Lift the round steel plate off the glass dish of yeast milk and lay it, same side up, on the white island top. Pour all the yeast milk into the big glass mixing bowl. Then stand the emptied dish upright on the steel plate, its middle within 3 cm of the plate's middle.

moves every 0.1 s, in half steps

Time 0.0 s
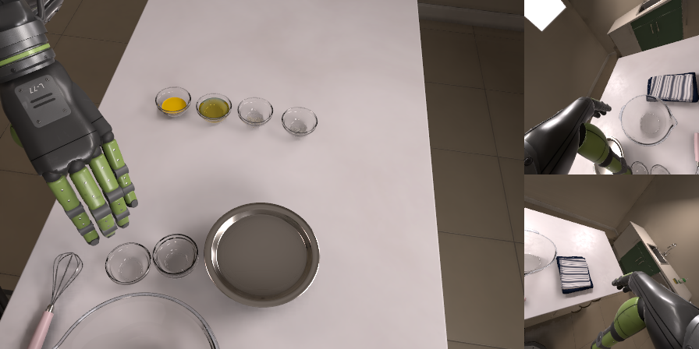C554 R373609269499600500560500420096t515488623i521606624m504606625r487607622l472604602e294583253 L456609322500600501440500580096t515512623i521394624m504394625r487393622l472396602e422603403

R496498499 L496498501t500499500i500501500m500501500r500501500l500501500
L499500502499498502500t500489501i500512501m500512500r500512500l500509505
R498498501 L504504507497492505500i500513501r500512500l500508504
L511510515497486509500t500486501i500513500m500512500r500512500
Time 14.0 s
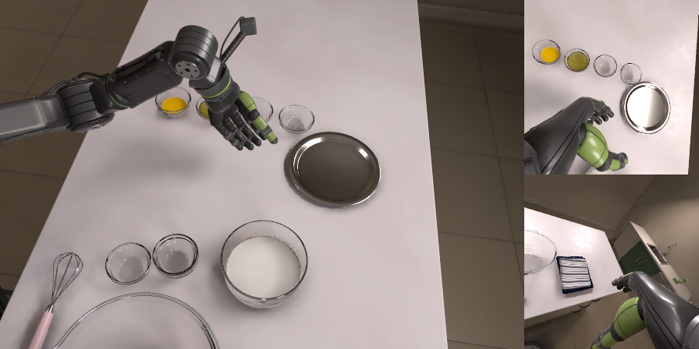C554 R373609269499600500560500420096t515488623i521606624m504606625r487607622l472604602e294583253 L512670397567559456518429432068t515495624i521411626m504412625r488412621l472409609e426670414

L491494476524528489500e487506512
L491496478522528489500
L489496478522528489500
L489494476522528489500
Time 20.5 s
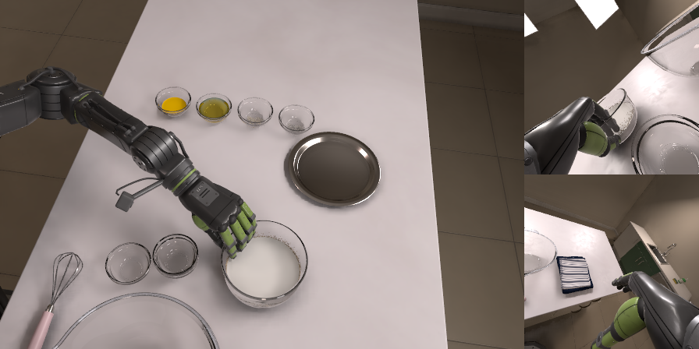C554 R373609269499600500560500420096t515488623i521606624m504606625r487607622l472604602e294583253 L497697353536589472430546555002t515464625i521446626m504448626r488444622l473431609e405677428

Lt503470486i499516493m500509495r500505498
Lt504467483i499517492m501509495r501508496l500502500
Lt504464481i497519491m501510495r501509496
Lr501507497l500502500
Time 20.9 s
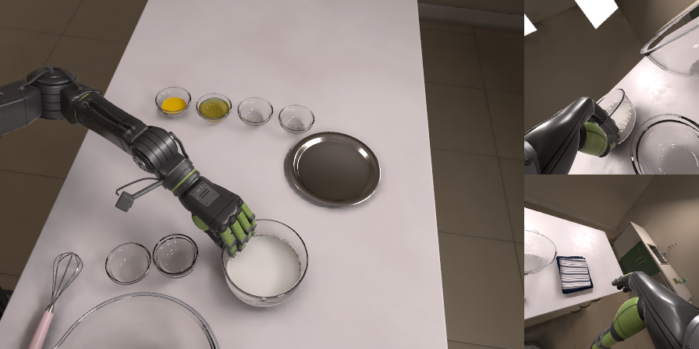C554 R373609269499600500560500420096t515488623i521606624m504606625r487607622l472604602e294583253 L497697352535589472430545555000t515462624i519447625m504449625r487447622l472432609e405677428

Lt505462478i500522489m501511494r501507497l500502500
Ll501502500
Ll501502500
Ll501502500
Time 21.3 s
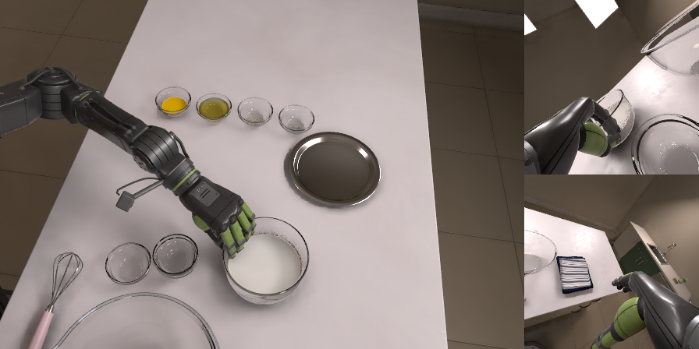C554 R374609269499600500560500420096t515488623i521606624m504606625r487607622l472604602e294583253 L497697353535589472430545555000t517462624i522447625m507450625r487449622l472434609e405677428

hold
L497494497
Lr501506497l500502500
hold
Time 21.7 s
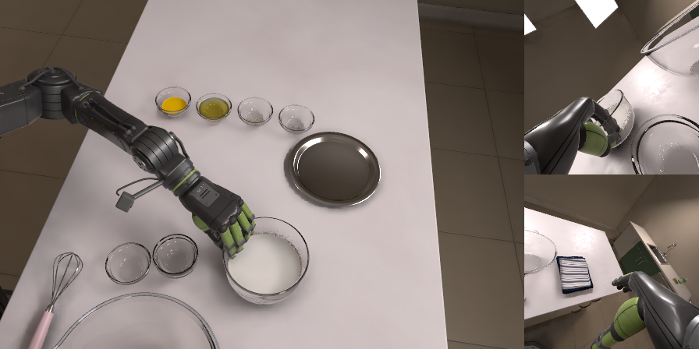C554 R374609269499600500560500420096t515488623i521606624m504606625r487607622l472604602e294583253 L497697352535589472429545555000t518462624i522447625m508451625r487449622l472436609e405677428

hold
L498482499l501502500
L496470501
L498452501
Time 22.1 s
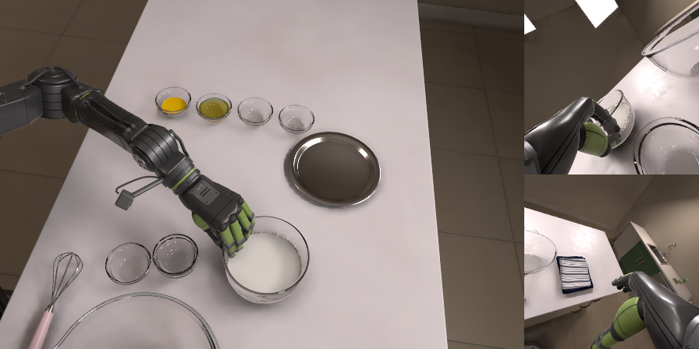C554 R374609269499600500560501420096t515488623i521606624m504606625r487607622l472604602e294583253 L497695352535590472429544555000t518462624i522447625m508451625r487449621l472438609e406676428

L496434501t501462479r502506497l500502499
L496418499
L495412497499502496500e518478499
L494408494499504496500e524474495
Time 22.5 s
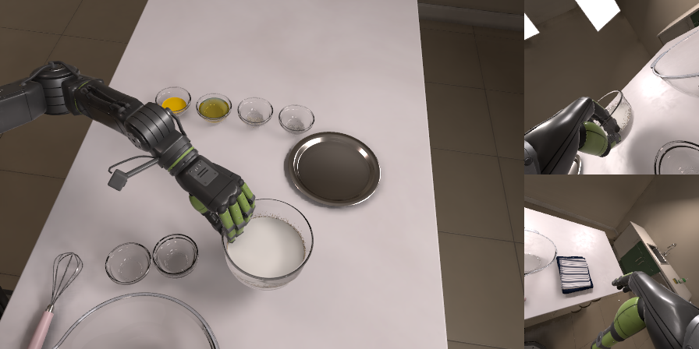C554 R374609269499600500560501420096t515488623i521606624m504606625r487607622l472604602e294583253 L496680352535589472430545555000t518462624i522447625m508451625r488450621l472439608e409672428

L490410486499508496500e525476492
L484416467499516496500
L475428451499524496500r500505497l501500500
L469450440499530496500
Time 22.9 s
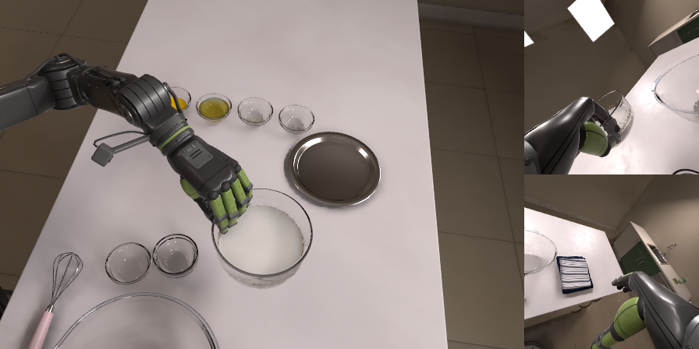C554 R374609269499600500560500420096t515488623i521606624m504606625r487607622l472604602e294583253 L493663345531589468437545563000t518462624i522447625m508451625r488450621l473439608e416666425

L468472435499534498500
L469484432499534498500
L469490432497534497500
L469492438497532497500
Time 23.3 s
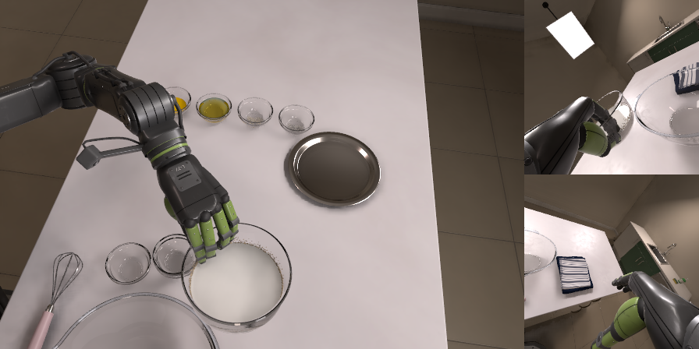C554 R374609269499600500560500420096t515488623i521606624m504606625r487607622l472604602e294583253 L486660330522590462455544578000t518462624i522447625m508451625r488450621l473439608e423661420

L471492446497530497500
L475492453497524497500
L479492465497518497500
L484492476497514497500
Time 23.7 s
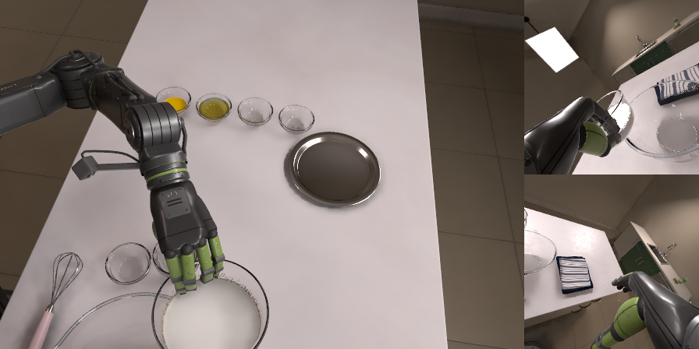C554 R374609269499600500560501420096t515488623i521606624m504606625r487607622l472604602e294583253 L481660319515589458470545584000t518462624i522447625m508451625r488450621l473439609e427656417

L489494485498510499500
hold
Lt500462479r501506497l499500500
L494492502
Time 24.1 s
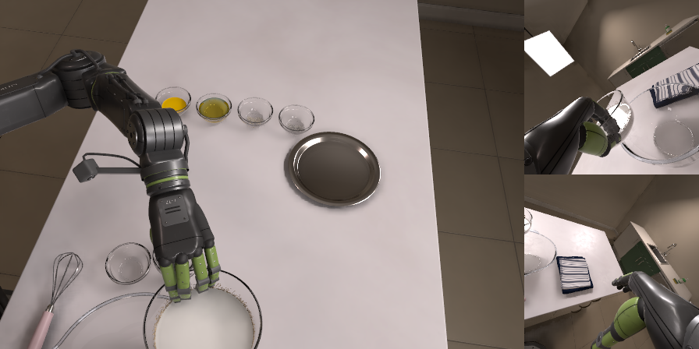C554 R374609269499600500560501420096t515488623i521606624m504606625r487607622l472604602e294583253 L481661317513590457474544586000t518462624i522447625m508451625r488450621l473439609e428655416

L494492500495500497500
hold
Ll501501500
hold
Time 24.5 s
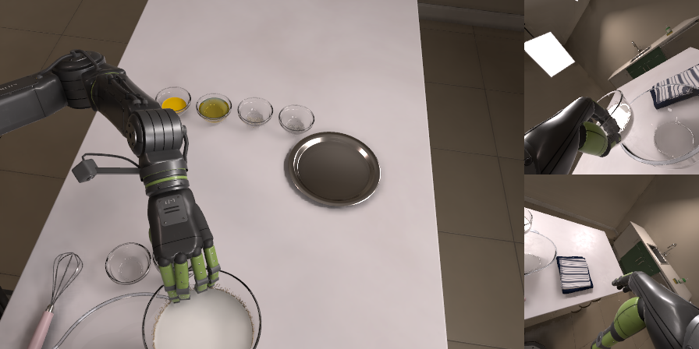C554 R374609269499600500560501420096t515488623i521606624m504606625r487607622l472604602e294583253 L480661317513589456474545585000t518462624i522447625m508451625r488450621l473439609e428655416

hold
L497494503
hold
L495492504t499462479r501507496l501501500
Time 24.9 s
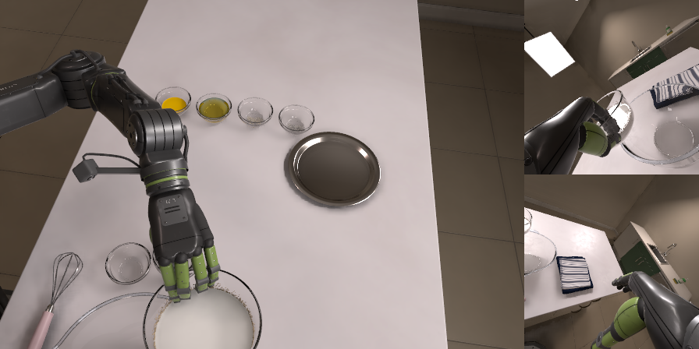C554 R374609269499600500560501420096t515488623i521606624m504606625r487607622l472604602e294583253 L480661317513589456474545585000t518462624i522447625m508451625r488450621l473440609e428656416

hold
Ll499500500
hold
L496492501498500494500
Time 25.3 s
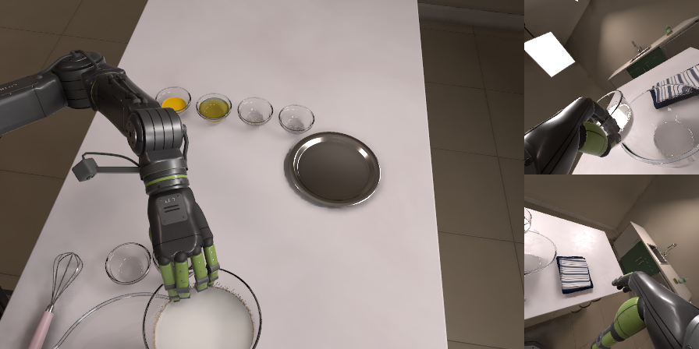C554 R374609269499600500560501420096t515488623i521606624m504606625r487607622l472604602e294583253 L480661317513589456474545585000t517462624i522447625m508451625r488450621l473440609e428656416

L494490500501500491500l501501500
L489488499502498487500
L487486498505498482500
L487486500506500477500
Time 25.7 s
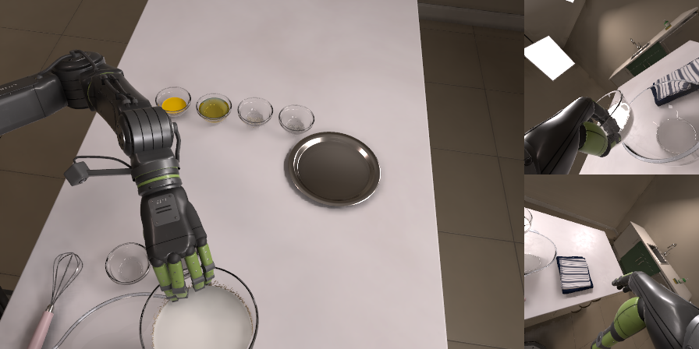C554 R374609269499600500560501420096t515488623i521606624m504606625r487607622l472604602e294583253 L479660317521589460477544587000t518462624i522447625m508451625r488450621l473440609e427656416

L489484499507500475500
L491486499507500475500
L494488500505500475500e497492503
L496488501505500475500e495494506
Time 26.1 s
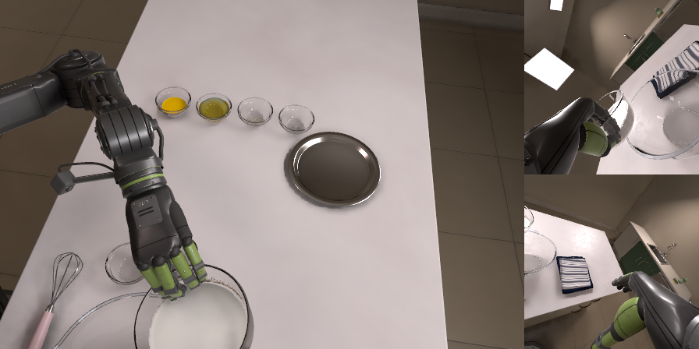C554 R374609269499600500560501420096t515488623i521606624m504606625r487607622l472604602e294583253 L479658317536587466485542590000t517462624i522447625m508451625r488450621l473440609e427655417

L497490503505500475500e495506504
L497490503503500476500t498462479i498521489
L496492501502500479500t504460477i497523489m497511494r501504498l499501500
L496496499504500480500
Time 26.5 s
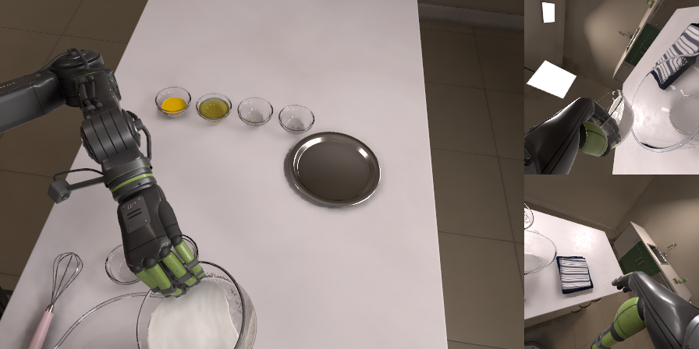C554 R374609269499600500560501420096t515488623i521606624m504606625r487607622l472604602e294583253 L480657317550581470492539592000t517462624i521447625m508451625r488449621l473440609e426656418

L496494499504498480500
L494494500502500480500
L494494502502500480500
L494496502502500480500
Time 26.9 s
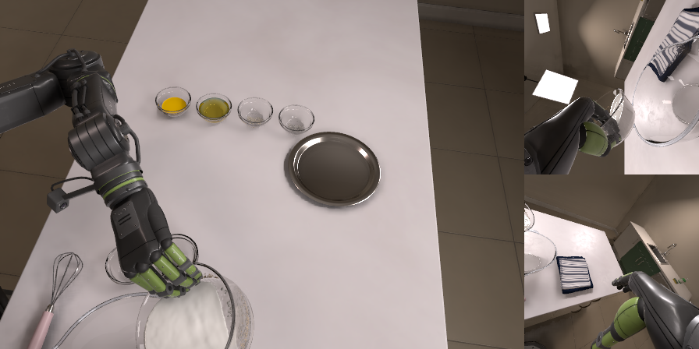C554 R374609269499600500560501420096t515488623i521606624m504606625r487607622l472604602e294583253 L480657317561574473497535593000t518463624i522448625m508451625r488449621l473439609e426657418

L494496502502500480500
L494496500502500480500
L494494500502500480500
L494494500503500482500
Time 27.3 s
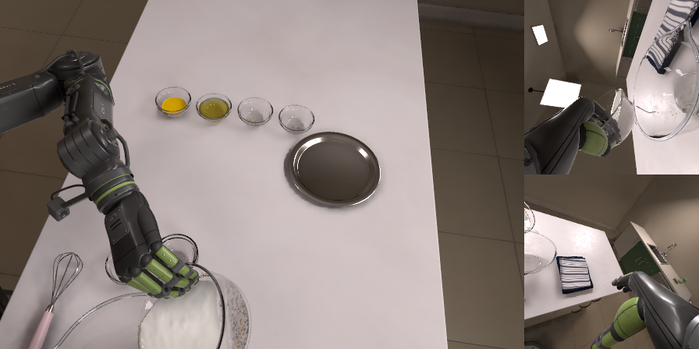C554 R374609269499600500560501420096t515488623i521606624m504606625r487607622l472604602e294583253 L480658317571566476502532595000t518463624i522448625m508451625r488448621l474439609e425658419

L494496500503498482500
L494496500502498480500
L492496500502500480500
L492494500504500480500
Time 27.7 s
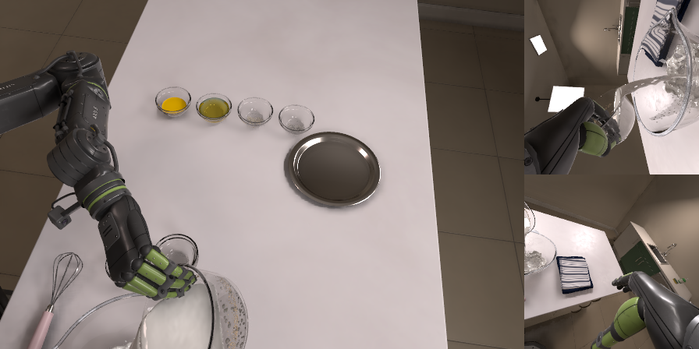C554 R374609269499600500560501420096t515488623i521606624m504606625r487607622l472604602e294583253 L480658317579557479506528596000t518463624i522448625m508451625r488448622l474439609e424659420

L492494500504500480500
L491496499504500480500
L491496499504500478500
L491496499502500479500
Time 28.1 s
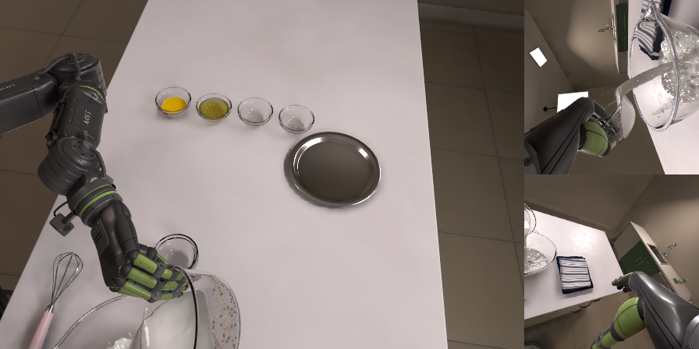C554 R374609269499600500560501420096t515488623i521606624m504606625r487607622l472604602e294583253 L479657317587545481510521597000t518463624i522448625m508451625r488448622l474439609e423660420

L492496500502500480500e493500504
L492494500504500478500
L491494499505500475500
L491494499507498475500
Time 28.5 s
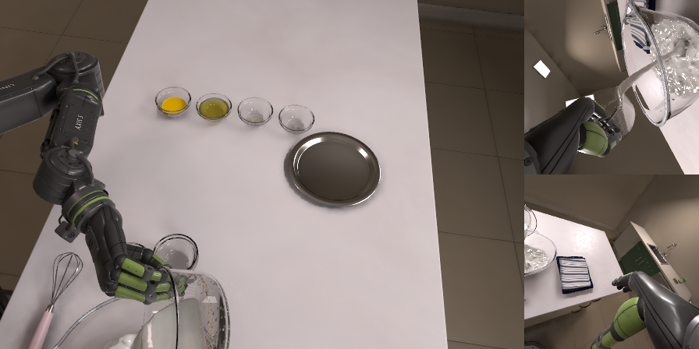C554 R374609269499600500560501420096t515488623i521606624m504606625r487607622l472604602e294583253 L478657317593531483513515598000t518463624i522449625m508451625r488448622l474439609e422661421

L491494497507498475500
L489494497506500473500
L489494497506500471500
L489496499506500471500
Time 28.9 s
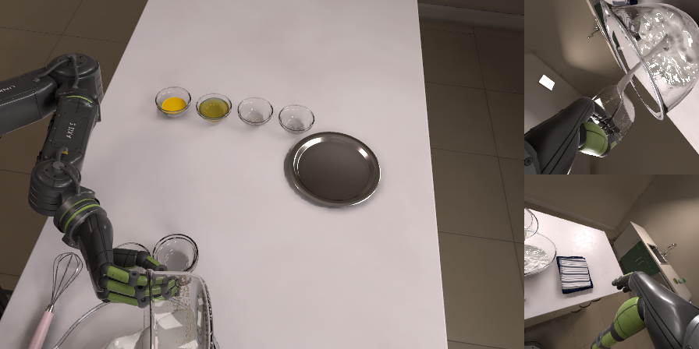C554 R374609269499600500560501420096t515488623i521606624m504606625r487607622l472604602e294583253 L477656316598513485515506599000t518463624i522449625m508451625r488447622l473439609e422662421

L487496498506500471500
L487496498508498470500
L489494497509498468500
L487494498509500468500e495506504
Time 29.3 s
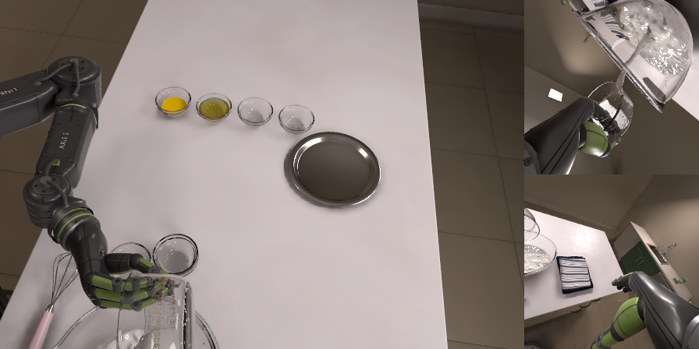C554 R374609269499600500560500420096t515488623i521606624m504606625r487607622l472604602e294583253 L475655316598491485515496599000t518463624i522450625m508451625r488447622l473440609e421664421

L487494498509500468500
L486494496507500469500
L486494496508500470500
L487496498508500472500t504458476i498518490
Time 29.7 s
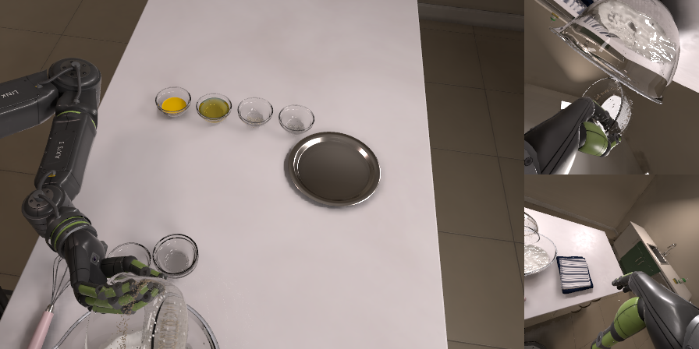C554 R374609269499600500560500420096t515488623i521606624m504606625r487607622l472604602e294583253 L472654315594470483513485598000t517464624i522450625m508451625r488447622l473440609e420666421

L489498499505500475500
L493496498503498482500
L493496498503498489500
L493496498501500491500
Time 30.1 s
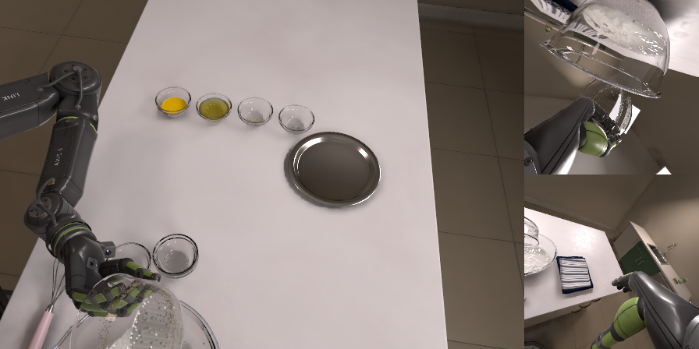C554 R374609269499600500560500420096t515488623i521606624m504606625r487607622l472604602e294583253 L471654314589457482510479597000t517464624i520451624m508451625r488448622l473441609e420667421

L496496499
hold
Lt505458476i499517492r500505497l500502500
hold
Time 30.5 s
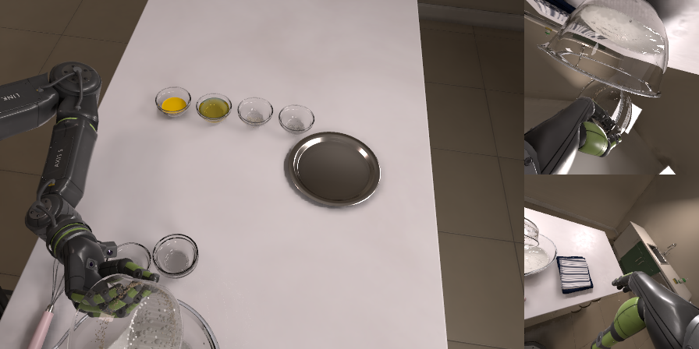C554 R374609269499600500560500420096t515488623i521606624m504606625r487607622l472604602e294583253 L470654314588456481510479597000t517464624i520451624m508451625r488448621l473441609e420668421

hold
hold
hold
hold
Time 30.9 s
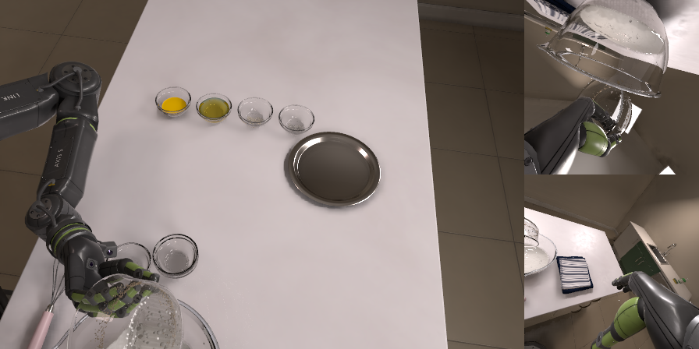C554 R374609269499600500560501420096t515488623i521606624m504606625r487607622l472604602e294583253 L470654314588456481510479597000t517464624i521451625m508451625r487447621l473442609e420668421

hold
hold
L500494500495500506500t505457475i498517491r501504498l498501500
L501494502493500512500
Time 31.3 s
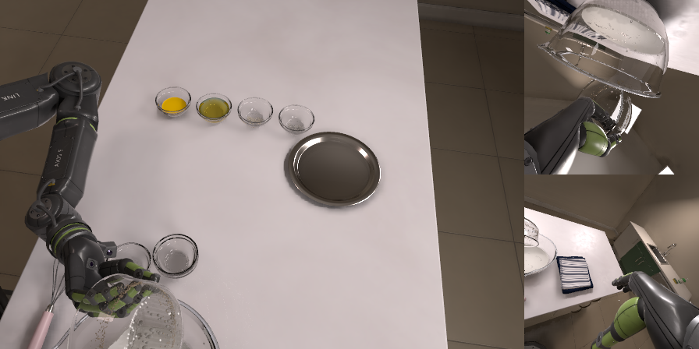C554 R374609269499600500560500420096t515488623i521606624m504606625r487607622l472604602e294583253 L471654314589457482510480597000t517464624i521451625m508451625r487447621l473442609e420668421

L503492503493500519500
L505492503491500526500l499502500
L507490502488500531500
L509490503487502533500
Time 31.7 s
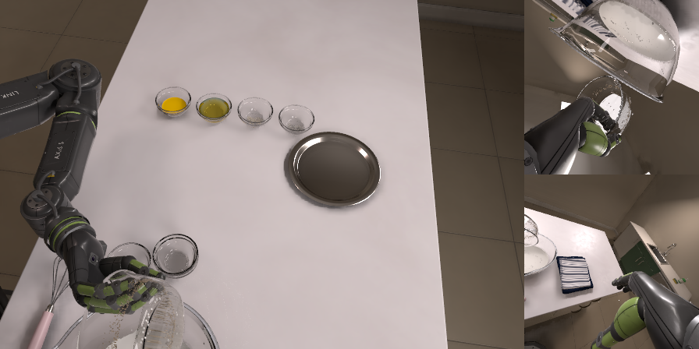C554 R374609269499600500560500420096t515488623i521606624m504606625r487607622l472604602e294583253 L473654315595474484513488598000t517464624i521451624m508451625r488447621l473442610e421666421

L510490505488502535500l499503499
L510490505488500535500
L509488503488500535500
L509488503488500535500
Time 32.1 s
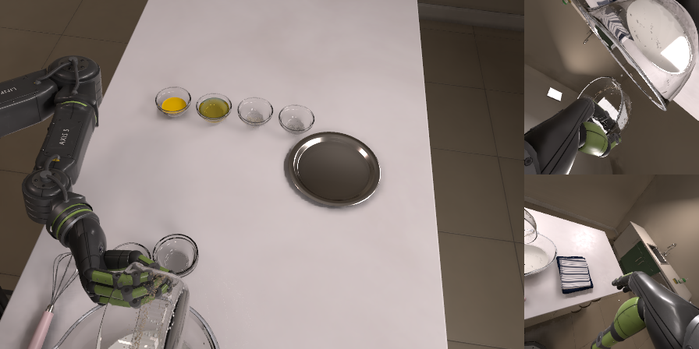C554 R374609269499600500560500420096t515488623i521606624m504606625r487607622l472604602e294583253 L476653316599500485515500599000t517464624i521451624m508451625r488448621l473442609e422663421

L507484504488500535500
L505480503488500535500
L505478503487502533500
L505478503487502533500
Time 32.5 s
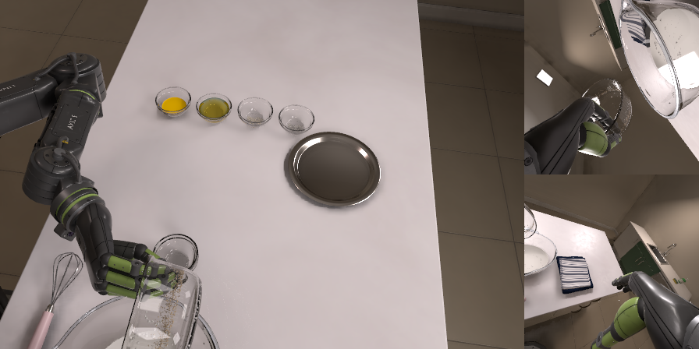C554 R374609269499600500560501420096t515488623i521606624m504606625r487607622l472604602e294583253 L478651316596525484514512598000t517464624i521450625m508451625r488448621l473442609e423660420

L508478506486500536500
L510480512485498534500t505457474i498517491r500502499
L517484528484494530500e494498506
L527492546482488529500e485510511
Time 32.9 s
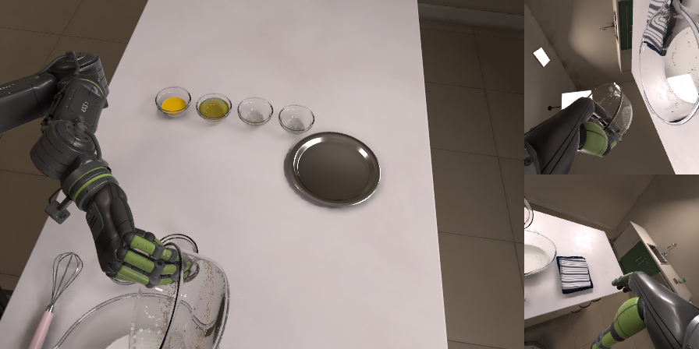C554 R374609269499600500560501420096t515488623i521606624m504606625r487607622l472604602e294583253 L481648320586547482507524597000t518463624i521449625m508451625r488448621l473442609e424659420

L537498568478484525500
L545502580479480521500
L548506588479476519500t504460476i497521489m497512493l499503499
L548504590479476519500
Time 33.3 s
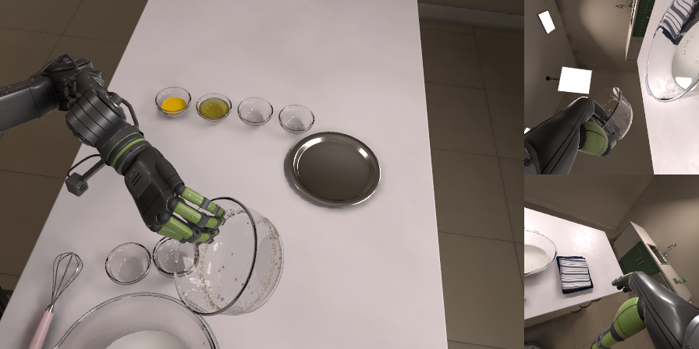C554 R374609269499600500560500420096t515488623i521606624m504606625r487607622l472604602e294583253 L491650337579560486487538591000t519462624i522448625m507451625r488448621l473442609e418666423

L548506590479476519500
L548504588480476517500e480516510
L548506590481476518500
L548506590479476519500
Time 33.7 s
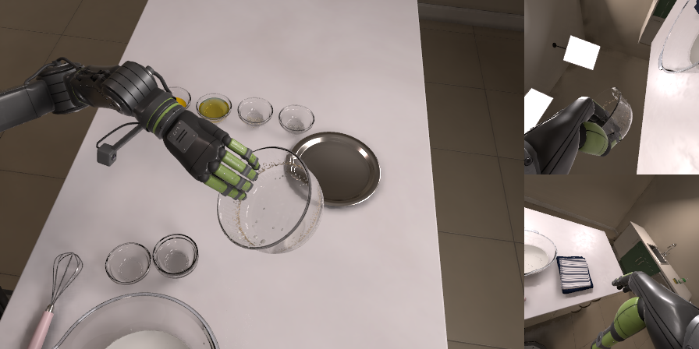C554 R373609269499600500560501420096t515488623i521606624m504606625r487607622l472604602e294583253 L502652357571570490464547580000t519461624i522447626m504451625r488449620l473443609e414670425

L548506590478476517500t502460477i497522489m501511494r500501500
L548506590480476517500
L548504590481476518500
L550504587481476518500t501460477i498523488m502512493e511486497
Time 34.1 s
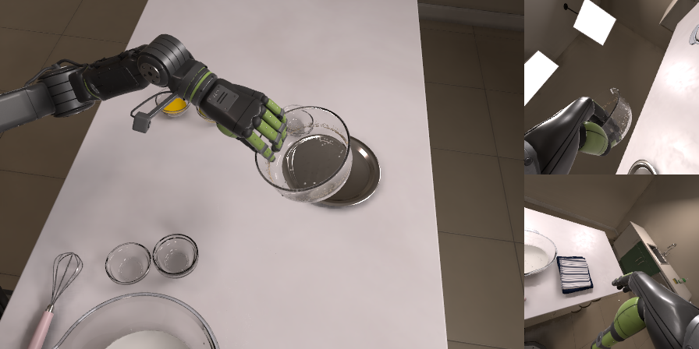C554 R374609269499600500560500420096t515488623i521606624m504606625r487607622l472604602e294583253 L514655377561579491443552564000t519461624i521447626m502452625r488449621l472443609e414671424

L550504587480476517500e514478498
L548506590480476517500
L548510588480476517500
L546520582482476516500t500461477i498524488m499511494r501503499
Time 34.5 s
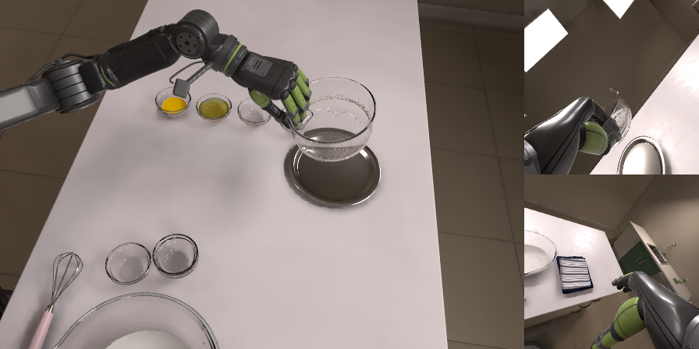C554 R373609269499600500560500420096t515488623i521606624m504606625r487607622l472604602e294583253 L525658398550585488425550544000t519461624i521447626m506451625r488449621l472444609e418666423

L540538569485480513500
L532556557488484510500
L522570537494488506500
L510578520497494503500e494516500
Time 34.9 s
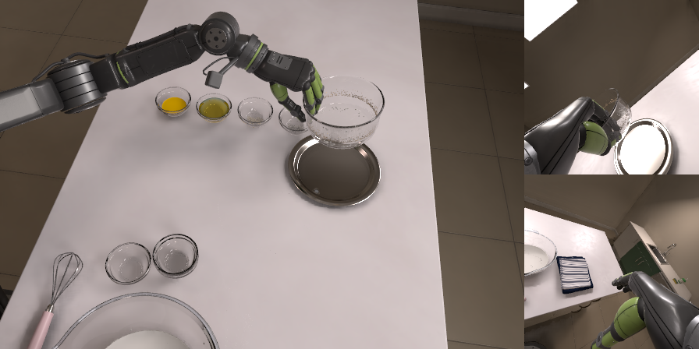C554 R374609269499600500560500420096t515488623i521606624m504606625r487607622l472604602e294583253 L533670411544589485416546529000t519461624i521446626m505451625r488450620l472444608e421665420

L502578506e490520503
L498570499t499461477i497525487m500511493l499501500
L497552497
L497534497
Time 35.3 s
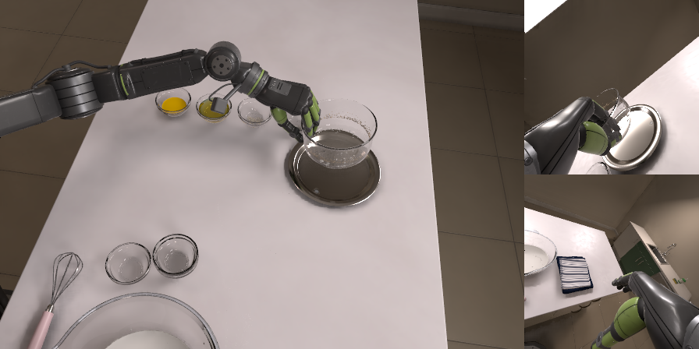C554 R373609269499600500560500420096t515488623i521606624m504606625r487607622l472604602e294583252 L534687412543589485415545528000t519461624i521446626m504452625r488450620l472444609e419670421

L497514497m501512492
hold
hold
Lt498461477i497525487m500511493l500501500
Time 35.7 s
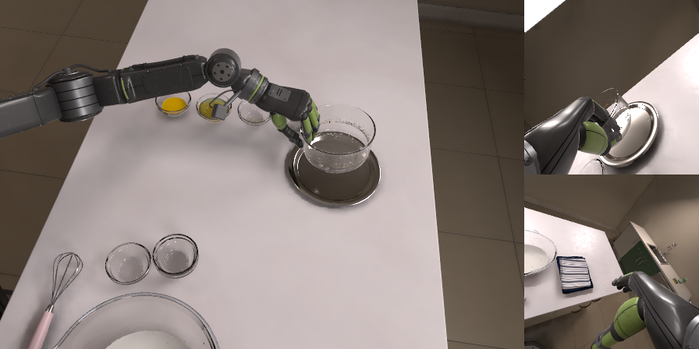C554 R373609269499600500560500420096t515488623i521606624m504606625r487607622l472604602e294583252 L534689412543589485415545528000t519461624i522446626m505452625r488450620l472445609e419671420

hold
hold
hold
L497492497
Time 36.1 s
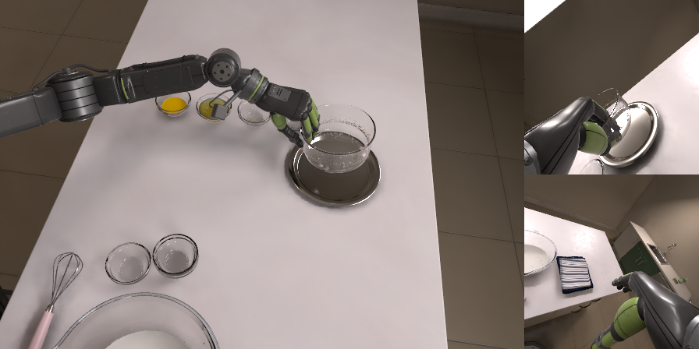C554 R374609269499600500560500420096t515488623i521606624m504606625r487607622l472604602e294583252 L534689412543589485415545528000t519461624i521446626m505452625r488450620l472445609e419671420

Lt497461477m501512493
L498494499501500498500
Lm501513492
Lt497461477m502514491r500501500
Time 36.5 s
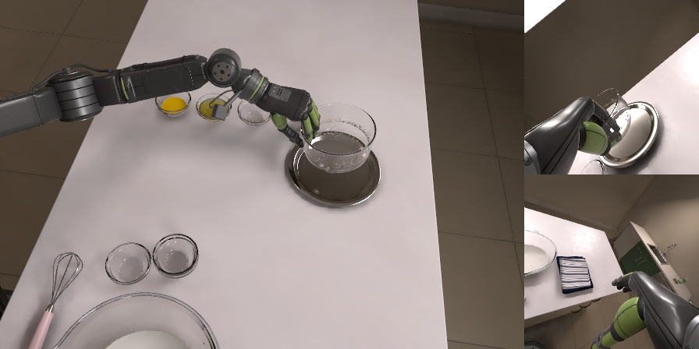C554 R373609269499600500560500420096t515488623i521606624m504606625r487607622l472604602e294583253 L534689412543589486415545528000t519461624i521446626m503452625r488450620l472445609e419671420

L497494497
L498498492502500501500t496461477m501512492
L499500490
L500500492503500503500
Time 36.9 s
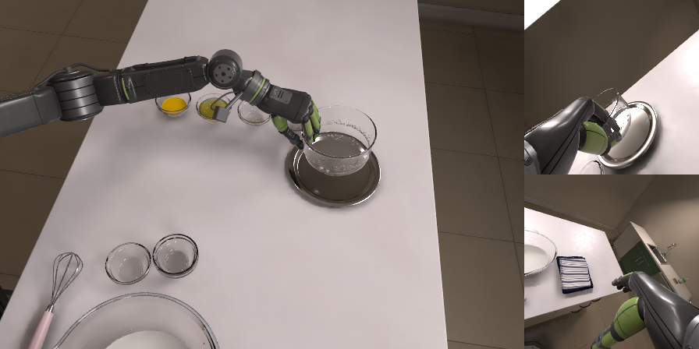C554 R373609269499600500560500420096t515488623i521606624m504606625r487607622l472604602e294583253 L534690411542590487415544528000t519461624i521446626m504452625r488450621l472445609e420670420

L501500491505500503500
L501500491505500503500
L500498492503500503500
L499498490503500503500
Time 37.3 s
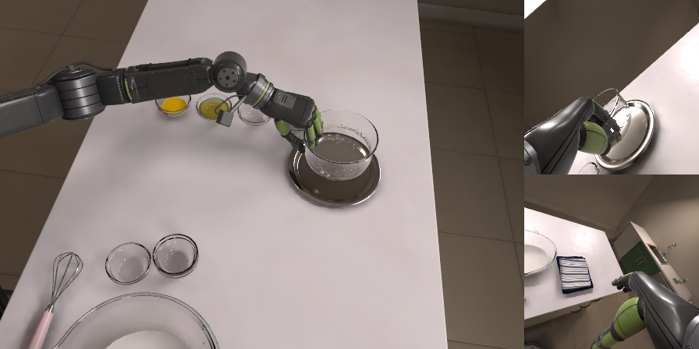C554 R374609269499600500560500420096t515488623i521606624m504606625r487607622l472604602e294583252 L535691409538592490413539530000t519461624i521446626m504452625r488450621l472445609e421668419

L501500489504500501500
L501500491504500501500
L500498492503500503500t495461477i497526486m501513492r500502499
L499498490503500503500
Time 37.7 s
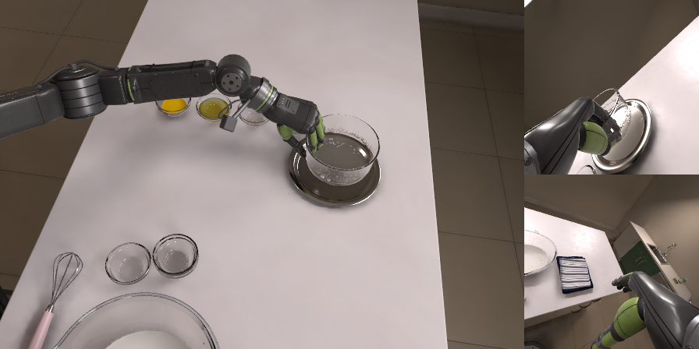C554 R374609269499600500560500420096t515488623i521606624m504606625r487607622l472604602e294583252 L536693408535593492412536531000t519461624i521446626m504452625r488450621l472445609e423666419

L500500492502500501500
L499502496m500511494
L497504497
L496506499
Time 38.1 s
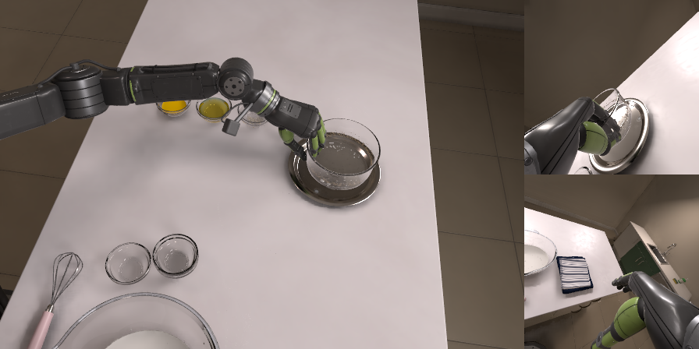C554 R374609269499600500560500420096t515488623i521606624m504606625r487607622l472604602e294583252 L536694407534594493411534531000t518461624i521447626m504451625r488450621l472444609e424665418

L496504499t494461477m501512492
L496504499
L496504499
L496506499m502514491
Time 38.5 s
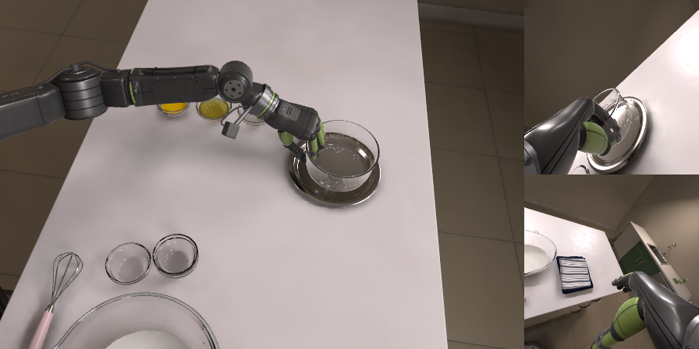C554 R373609269499600500560500420096t515488623i521606624m504606625r487607622l472604602e294583252 L536696407534594493411534531000t518461624i521447626m503452625r488450621l472444609e423666418

L498494499
hold
Lm501513492r500501500
hold
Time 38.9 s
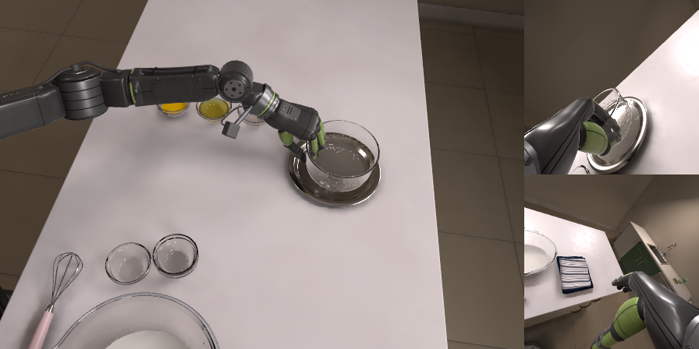C554 R374609270499600500560500420096t515488623i521606624m504606625r487607622l472604602e294583253 L536696407534594493411534531000t518461624i521447626m504452625r488450621l472444609e424666418

Lt494461477m501512493
Lm500511494r500502499
hold
Lm501512492
